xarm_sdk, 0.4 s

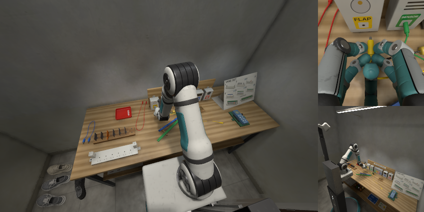R 621 20 99, 72 -5 -69, -60 -56 -58, 19, tips 0 -23 147, 19 -6 147, 7 5 143, 12 -17 94, -7 -4 144. Base. Head -14 49. Camera 19 168 878, 64 -16 -75, -24 -97 0
arm.set_servo_cartesian([621.2, 19.7, 98.9, -140.1, -25.5, -66.9])
arm.set_gripper_position(101)
arm.move_thumb(0.0, -22.8, 146.7)
arm.move_index(19.4, -6.5, 146.8)
arm.move_middle(6.7, 4.9, 143.3)
arm.move_ring(12.4, -17.0, 93.6)
arm.move_little(-6.7, -4.2, 143.6)
base.move(0.0, 0.0, 0.0)
head.move(-13.9, 48.7)

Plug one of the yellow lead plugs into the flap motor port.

arm.set_servo_cartesian([646.3, 35.9, 58.3, -140.1, -25.5, -64.6])
arm.set_gripper_position(90)
arm.move_thumb(0.0, -22.7, 146.8)
arm.move_index(19.2, -6.5, 146.8)
arm.move_middle(-3.3, -2.9, 135.4)
arm.move_ring(12.4, -17.1, 93.3)
arm.move_little(5.1, 1.9, 135.0)
base.move(0.2, 0.0, 0.0)
head.move(-13.8, 48.7)
